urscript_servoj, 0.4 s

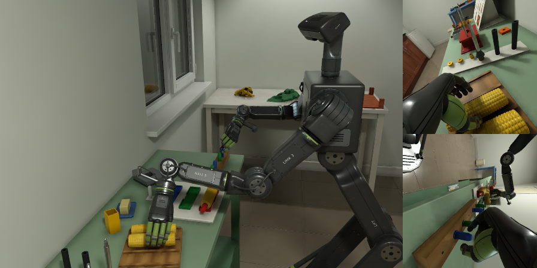R joints 3 53 -7 97 100 -62 -121, 453 -306 72, 65 18 -74, -25 97 1, 17, tips 15 24 125, 15 69 126, 6 44 74, -10 40 66, -22 39 59. L joints 41 10 -3 61 -29 -94 98, 592 401 55, 23 5 -97, 20 -98 0, 55, tips 15 -12 125, 21 -81 126, 4 -82 125, -13 -82 122, -27 -84 109. Torso joints 462. Base. Camera 231 1324 743, 19 -92 -34, -98 -19 -3
servoj([0.0545, 0.9278, -0.1182, 1.6935, 1.7516, -1.0901, -2.1077]) # right
rq_move(210) # right
set_thumb([0.015, 0.024, 0.125]) # right
set_index([0.015, 0.069, 0.126]) # right
set_middle([0.006, 0.044, 0.074]) # right
set_ring([-0.010, 0.040, 0.066]) # right
set_little([-0.022, 0.039, 0.059]) # right
servoj([0.7204, 0.1720, -0.0498, 1.0662, -0.5089, -1.6478, 1.7056]) # left
rq_move(109) # left
set_thumb([0.015, -0.012, 0.125]) # left
set_index([0.021, -0.081, 0.126]) # left
set_middle([0.004, -0.082, 0.125]) # left
set_ring([-0.013, -0.082, 0.122]) # left
set_little([-0.027, -0.084, 0.109]) # left
set_torso([0.462])
set_base([0.000, 0.000, 0.0000])

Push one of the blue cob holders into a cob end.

servoj([0.0547, 0.9071, -0.1295, 1.6636, 1.7437, -1.0855, -2.1396]) # right
set_index([0.015, 0.068, 0.126]) # right
set_middle([0.006, 0.043, 0.074]) # right
set_little([-0.021, 0.039, 0.059]) # right
servoj([0.7139, 0.1781, -0.0441, 1.0505, -0.5058, -1.6251, 1.7104]) # left
rq_move(110) # left
set_base([0.000, 0.000, -0.0002])
